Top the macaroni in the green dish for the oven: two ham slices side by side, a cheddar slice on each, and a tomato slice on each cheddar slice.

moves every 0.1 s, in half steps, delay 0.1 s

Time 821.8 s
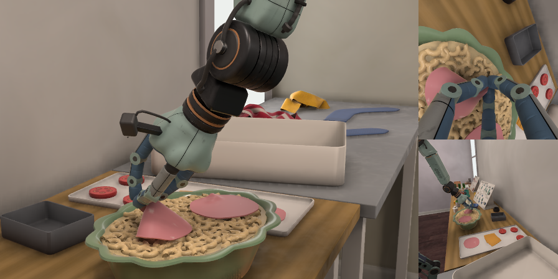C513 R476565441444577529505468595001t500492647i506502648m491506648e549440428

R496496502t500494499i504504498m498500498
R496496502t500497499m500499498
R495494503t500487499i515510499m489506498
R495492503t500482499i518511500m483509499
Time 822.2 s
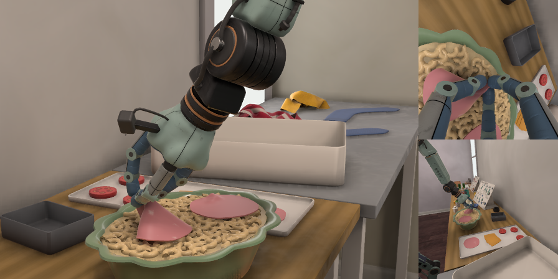C513 R475565442444577529505468595006t500488647i508504646m490506647e549440428

R495490503t500486500i514508501m486508500
R496488502499502503500m493504500
R498486501496508505500i502501500
R500486500492516506500
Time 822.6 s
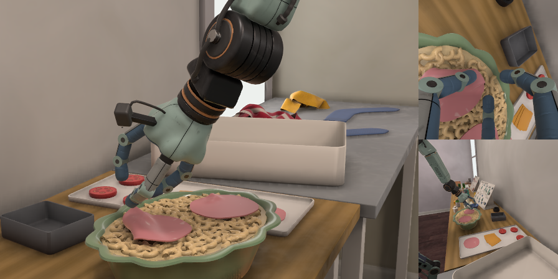C513 R474562442443577529507469595039t500473647i523513647m476514646e551439429

R501482502489524508500
R500480504485528510500
R499478507484530513500
R498478510484532513500
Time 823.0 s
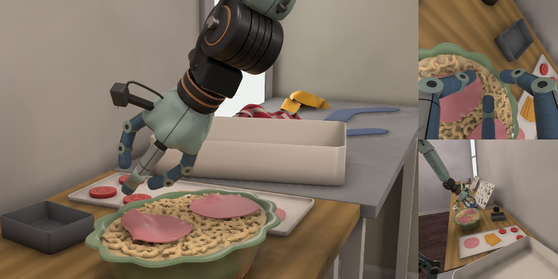C513 R474558443444576532526480594039t500473647i523513646m476514646e553437428

R498482513484532513500
R498484517484532513500
R498488522484532513500
R498490522484532513500
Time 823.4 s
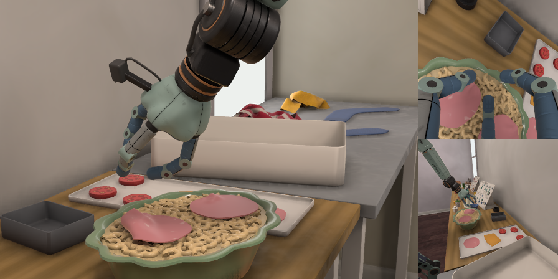C513 R474554446444575536549495587039t500473647i523513646m476514646e555435429

R498494522484532513500
R499496523484530513500
R497500524484530513500
R497500524484532513500
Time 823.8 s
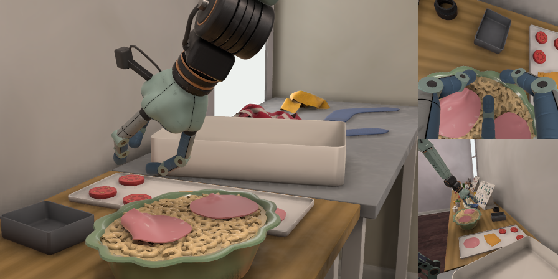C513 R473553451446575539568511573039t500473647i523513646m476514646e556435430

R499502523483532511500
R499502523483532511500
R497502524484532513500
R496504522484532513500
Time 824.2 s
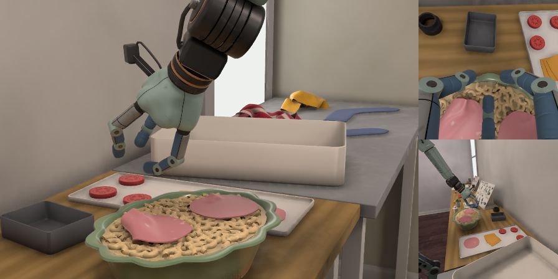C513 R473553456449575542581526552039t500473647i523513646m476514646e555436431

R499504523484532513500
R499504523484532513500
R499504523484530513500
R499506523484530513500
